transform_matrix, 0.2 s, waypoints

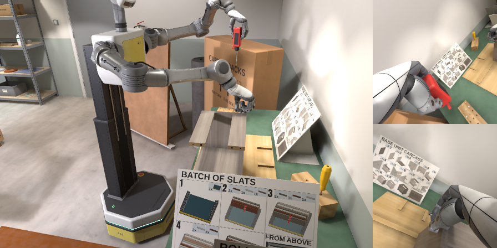R 798 -212 1008, -1 12 -99, 100 8 0, 0, tips 18 43 122, 20 59 123, 7 48 73, -11 45 65. L 652 289 1257, -1 -4 -100, -98 18 0, 35, tips 14 -25 134, 19 -77 135, 5 -76 135, -13 -64 130. Base. Camera 975 -1310 1509, -34 82 -45, 93 37 -3
right matrix: -0.084 0.996 -0.009 0.798 0.989 0.084 0.123 -0.212 0.123 0.002 -0.992 1.008; gripper: 0.000; thumb: 0.018 0.043 0.122; index: 0.020 0.059 0.123; middle: 0.007 0.048 0.073; ring: -0.011 0.045 0.065
left matrix: -0.180 -0.984 -0.010 0.652 -0.983 0.180 -0.040 0.289 0.042 0.002 -0.999 1.257; gripper: 0.035; thumb: 0.014 -0.025 0.134; index: 0.019 -0.077 0.135; middle: 0.005 -0.076 0.135; ring: -0.013 -0.064 0.130
base: 0.000 0.000 0.000

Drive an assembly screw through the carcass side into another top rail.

right matrix: -0.084 0.996 -0.008 0.798 0.989 0.084 0.123 -0.212 0.123 0.002 -0.992 1.008; thumb: 0.017 0.046 0.122; index: 0.019 0.056 0.123; middle: 0.007 0.048 0.072; ring: -0.011 0.045 0.064
left matrix: -0.180 -0.984 -0.010 0.652 -0.983 0.180 -0.040 0.289 0.041 0.002 -0.999 1.258; gripper: 0.020; thumb: 0.014 -0.075 0.110; index: 0.021 -0.043 0.122; middle: 0.005 -0.056 0.127; ring: -0.013 -0.067 0.131
